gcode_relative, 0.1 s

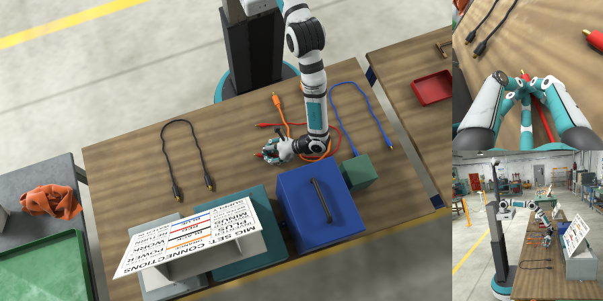R 564 -189 26, -29 -71 -64, 25 59 -77, 13, tips 0 -15 141, 7 -4 140, 11 9 143, -11 9 143, -7 -3 140. Base. Camera 1017 -366 1490, -34 2 -94, 33 94 -10

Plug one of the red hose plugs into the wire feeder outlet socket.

G91 G1 X0.0 Y0.0 Z0.0 A0.0 B0.0 C0.0 S0.0
